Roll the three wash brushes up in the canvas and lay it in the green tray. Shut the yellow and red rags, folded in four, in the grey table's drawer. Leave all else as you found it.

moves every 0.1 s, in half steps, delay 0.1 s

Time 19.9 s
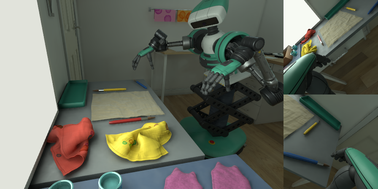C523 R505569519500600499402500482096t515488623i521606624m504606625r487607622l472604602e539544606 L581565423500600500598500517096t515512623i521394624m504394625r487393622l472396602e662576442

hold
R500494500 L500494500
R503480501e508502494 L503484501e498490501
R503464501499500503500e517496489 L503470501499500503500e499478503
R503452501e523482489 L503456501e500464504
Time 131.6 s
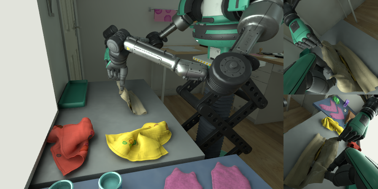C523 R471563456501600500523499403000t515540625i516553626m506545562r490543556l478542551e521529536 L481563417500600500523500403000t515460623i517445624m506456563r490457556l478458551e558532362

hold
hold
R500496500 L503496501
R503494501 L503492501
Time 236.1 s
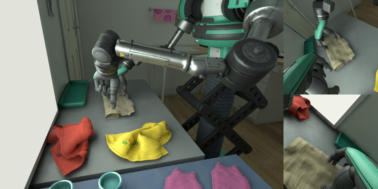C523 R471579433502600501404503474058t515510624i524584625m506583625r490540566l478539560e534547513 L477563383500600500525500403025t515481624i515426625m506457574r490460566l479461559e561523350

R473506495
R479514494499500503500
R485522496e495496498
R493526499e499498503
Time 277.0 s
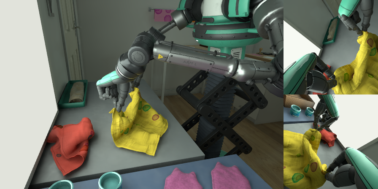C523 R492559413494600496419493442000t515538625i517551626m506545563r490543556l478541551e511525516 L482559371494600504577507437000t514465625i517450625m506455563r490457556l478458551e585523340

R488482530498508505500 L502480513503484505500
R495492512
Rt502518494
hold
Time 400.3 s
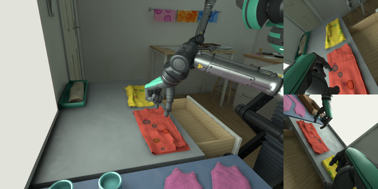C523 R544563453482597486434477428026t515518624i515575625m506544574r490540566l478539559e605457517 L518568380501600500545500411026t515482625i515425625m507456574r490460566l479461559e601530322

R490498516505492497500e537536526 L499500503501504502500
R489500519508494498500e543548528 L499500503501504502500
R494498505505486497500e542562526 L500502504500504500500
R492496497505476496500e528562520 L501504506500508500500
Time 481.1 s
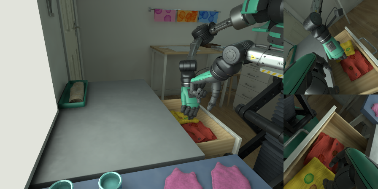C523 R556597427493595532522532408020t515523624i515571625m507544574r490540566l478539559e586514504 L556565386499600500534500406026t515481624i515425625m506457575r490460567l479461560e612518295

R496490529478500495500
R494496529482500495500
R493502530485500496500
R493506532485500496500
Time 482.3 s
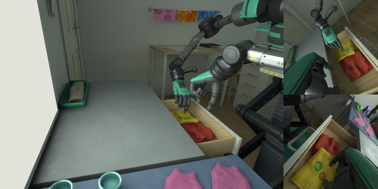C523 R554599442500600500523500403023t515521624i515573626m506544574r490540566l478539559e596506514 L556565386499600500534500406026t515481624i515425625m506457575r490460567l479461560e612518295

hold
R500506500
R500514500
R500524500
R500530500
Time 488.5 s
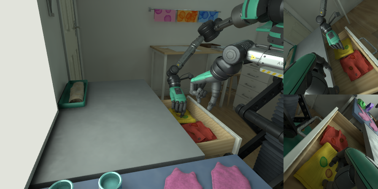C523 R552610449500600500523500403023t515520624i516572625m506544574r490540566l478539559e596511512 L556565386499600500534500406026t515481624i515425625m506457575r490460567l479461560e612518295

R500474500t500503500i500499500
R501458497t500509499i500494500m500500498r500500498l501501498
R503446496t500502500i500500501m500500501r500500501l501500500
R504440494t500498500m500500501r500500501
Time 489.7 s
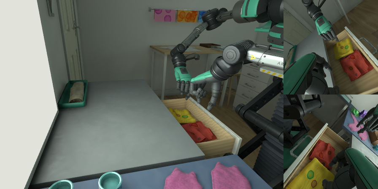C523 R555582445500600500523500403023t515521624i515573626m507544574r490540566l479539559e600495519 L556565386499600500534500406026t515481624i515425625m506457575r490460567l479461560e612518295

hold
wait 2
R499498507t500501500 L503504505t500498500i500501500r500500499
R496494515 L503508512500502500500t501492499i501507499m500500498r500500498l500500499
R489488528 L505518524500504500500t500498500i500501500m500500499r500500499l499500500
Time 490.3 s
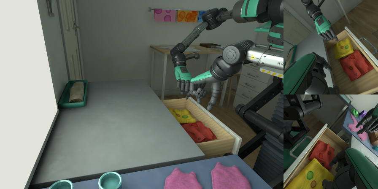C523 R555582446500600500523500403022t515521624i515573626m507544574r490540566l479539559e601495520 L557566387499600500534500406025t515480624i515425625m506457575r490460566l479461560e611518296

R485482538 L508524534500506500500t501492499i501508499m500500498r500500499l500500499
R482480545 L509528540500506500500t499503501i499498501m500500501r500500501l500500501
R482480545 L507530541500506500500t500501501i500500501
R486482540 L509532540499506498500t499500500i499500500m500500501l501500500
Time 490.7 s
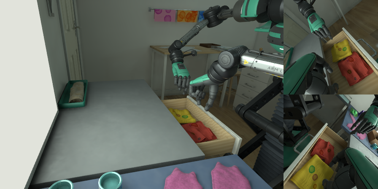C523 R551578455500600500523500403022t515522624i515573626m507544574r490540566l479539559e603491521 L558572395500600500529500404020t515477624i515428625m506457574r490460566l479461560e609522301

R488486535 L506534539500504500500t500500501i500501500
R490490525 L506534539500504500500t500499500
R491494518 L505538538t500501500
R494496514 L502538537500502500500
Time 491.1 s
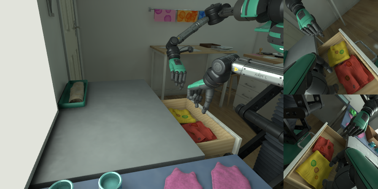C523 R549576460500600500523500403022t515522624i515573626m507544574r490540566l479539559e604489521 L559578402500600499526499404019t515477625i515429625m506457574r490460566l479461559e606526308

R494496514 L502540537501504502500
R493496512 L503538538
R493496512 L502538537500502500500
R495496512 L501540535500502500500
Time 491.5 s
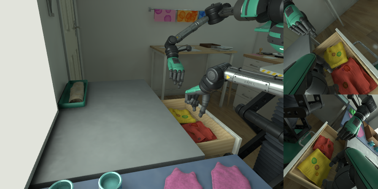C523 R548575463500600500523500403022t515522624i515573626m507544574r490540566l479539559e604488522 L560587410500600500524500403019t515477624i515429625m506457574r490460566l479461559e605530316

R496498511 L503542530
R495498509 L502546521501502502500
R497498508 L500548513
R498498505 L501550506
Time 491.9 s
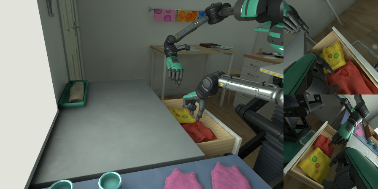C523 R547574465500600500523500403022t515522624i515573626m507544574r490540566l479539559e604488522 L560596416500600500523499403019t515477624i515429625m506457574r490460566l479461559e605534322

R497500504 L501546502
R499500503 L500536500
L500524500
L500510500
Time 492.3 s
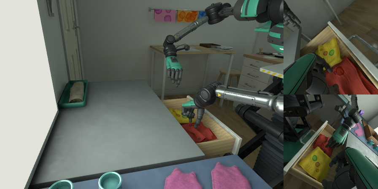C523 R547574466500600500523500403022t515522624i515573626m507544574r490540566l479539559e604488522 L560605416500600500523500403019t515477624i515429625m506457574r490460566l479461559e606536324

R500500500
hold
hold
L500502500
L500506500
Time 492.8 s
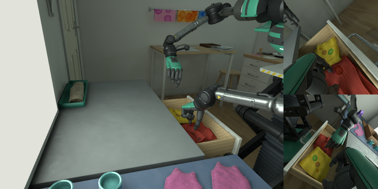C523 R547575466500600500523500403022t515522624i515573626m507544574r490540566l479539559e604488522 L560606416500600500523500403019t515477624i515429625m506457574r490460566l479461559e607536324

L501510502e496498502
L501512502
L500510500
L499510498
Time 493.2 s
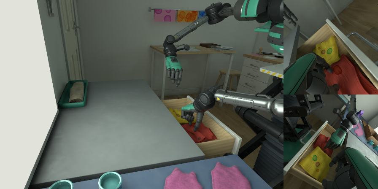C523 R546575466500600500523500403022t515522624i515573626m507544574r490540566l479539559e604488522 L560608417500600500523500403019t515477624i515429625m506457574r490460566l479461559e606536325

L499508498
L500508500
L500506500
L502508499
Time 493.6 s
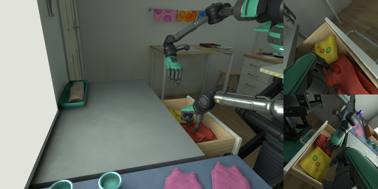C523 R547574466500600500523500403022t515522624i515573626m507544574r490540566l479539559e604488522 L560610416500600500523500403019t515477624i515429625m506457574r490460566l479461559e606537326

L500500500
Li499500500
hold
hold
hold
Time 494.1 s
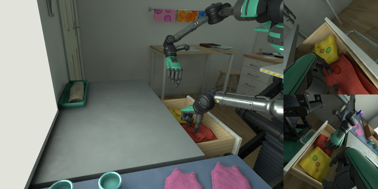C523 R547575466500600500523500403022t515522624i515573626m507544574r490540566l479539559e604488522 L560610417500600500523500403019t515478624i515429625m506457574r490460566l479461559e606537326

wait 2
L501500497
hold
L500502496
L501502493
L499502489
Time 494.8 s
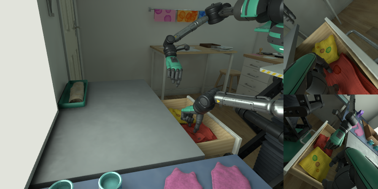C523 R547575466500600500523500403022t515522624i515573626m507544574r490540566l479539559e604488522 L560610416500600500523500403019t515477624i515429625m506457574r490460566l479461559e607537325

L499502489
L500500487
L500502487t501500501i501501500
L499502485
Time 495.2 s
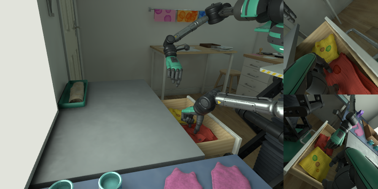C523 R547575466500600500523500403022t515522624i515573626m507544574r490540566l479539559e604488522 L560610413500600500523500403019t515477624i515429625m506457574r490460566l479461559e607536323

L499502485
L500502482t500501500i500501500
L499502485
L499502485
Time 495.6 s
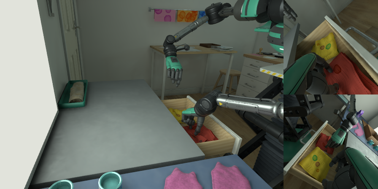C523 R547575466500600500523500403022t515522624i515573626m507544574r490540566l479539559e604488522 L560610411500600500523500403018t516476625i515429626m506457574r490460566l479461559e608536321

L500502487t499502500
L500500487t499502500
L499502489t499502500i499502500
L499502494t499502500
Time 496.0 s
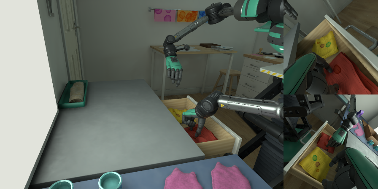C523 R547575466500600500523500403022t515522624i515573626m507544574r490540566l479539559e604488522 L560610408500600500523500403019t515477625i515429626m506457574r490460566l479461559e609536319

L500500496
hold
Lt500501500i500501499
hold
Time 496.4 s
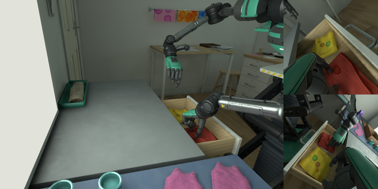C523 R547575466500600500523500403022t515522624i515573626m507544574r490540566l479539559e604488522 L560610407500600500523500403020t515478624i515430625m506457574r490460566l479461559e609536319

hold
L500498500
L500494500
L500486500
L499480503t500498500i500501501
L498482510502494499500t501492499i501505500r500500499
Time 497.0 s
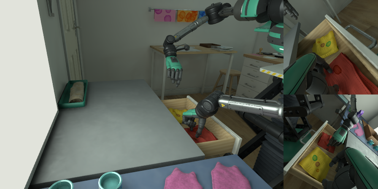C523 R546575466500600500523500403022t515522624i515573626m507544574r490540566l479539559e604488522 L560608407500600500523500403020t515478624i515430625m506457574r490460566l479461559e608535318

L497490517502488499500t501485497i502513497m500500497r500500497l500500498
L497496521502484499500t500499500i500499500m500500501r499500500l500500501
L495498522501482502500i499496501m500500501r500500501l500500501
L497500521501482502500
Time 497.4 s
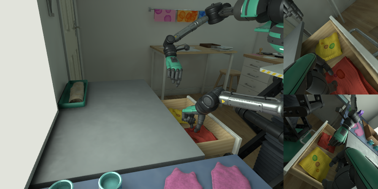C523 R546575466500600500523500403022t515522624i515573626m507544574r490540566l479539559e604488522 L559606411500600501532501405009t515470623i516436624m507457573r490460565l479461559e609536320

L498504519503484501500
L498510514i500499500
L499516507500496500500t500501500
L499516503
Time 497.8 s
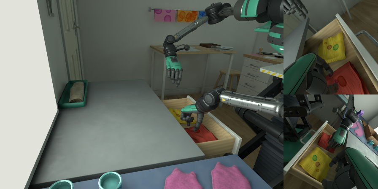C523 R547574466500600500523500403022t515522624i515573626m507544574r490540566l479539559e604488522 L558608414500600502540502408016t515475624i515431626m507457574r490460566l479461560e610539323

L501510502
hold
L500502500
hold
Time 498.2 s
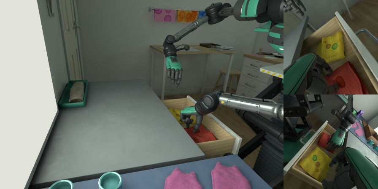C523 R547575466500600500523500403022t515522624i515573626m507544574r490540566l479539559e604488522 L558610415500600502540502409017t515476624i515431625m507457574r490460566l479461560e610539323

hold
hold
L502502499
L502506499
L500508500t501500500
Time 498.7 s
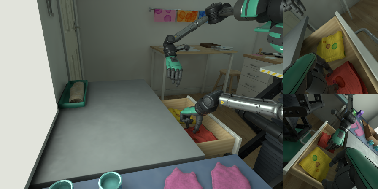C523 R547574466500600500523500403022t515522624i515573626m507544574r490540566l479539559e604488522 L558610415500600502540502409017t514476624i515431625m507457574r490460566l479461560e610539324

L500510500
hold
L501508497
hold
L501506497
hold
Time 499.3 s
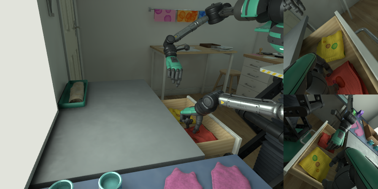C523 R547574466500600500523500403022t515522624i515573626m507544574r490540566l479539559e604488522 L558610415500600501540501409017t515476624i515431625m507457574r490460566l479461560e610539324

L502506499t501499501
hold
hold
L502508499
Lt501499500
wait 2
L501508497497500499500
L501508497494500496500
L502506499494500496500
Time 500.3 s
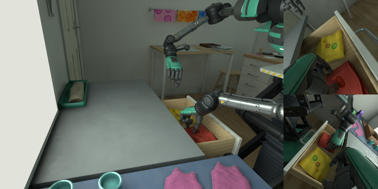C523 R547574466500600500523500403022t515522624i515573626m507544574r490540566l479539559e604488522 L558610415501600499540499409016t515475625i515431625m507457574r490460566l479461560e610539325

L502506499t501500500
hold
hold
L502508499t502501499
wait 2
L501506497
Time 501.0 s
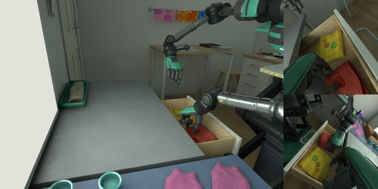C523 R547574466500600500523500403022t515522624i515573626m507544574r490540566l479539559e604488522 L558610415501600498540498409017t516476624i515431625m507457574r490460566l479461560e609539325

hold
hold
Lt500501501
hold
L502508499
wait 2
Li500499500
L501506497
hold
Lt500501501
L501508497i500499501
hold
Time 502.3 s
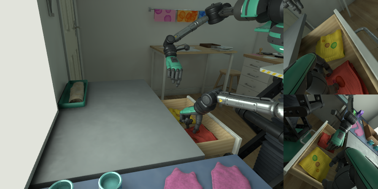C523 R547574466500600500523500403022t515522624i515573626m507544574r490540566l479539559e604488522 L558610415501600498540497409016t515475625i515431625m507457574r490460566l479461560e609539325

hold
L501508497i499498500
hold
Lt499502500
L501506497
hold
hold
L501508497
Li500498500
hold
hold
Lt500503500
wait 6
Lt500503501i501499501
hold
hold
hold
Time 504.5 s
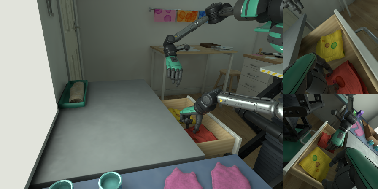C523 R547574466500600500523500403022t515522624i515573626m507544574r490540566l479539559e604488522 L558610415501600498540497409017t515476624i515431625m507457574r490460566l479461560e609539325

hold
Li499498500
hold
hold
hold
hold
hold
hold
hold
hold
hold
hold
L501506497
hold
L501508497
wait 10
L501506497t500503500
hold
L501508497
hold
hold
hold
hold
hold
L501508497
hold
Lt501502501
hold
hold
hold
hold
hold
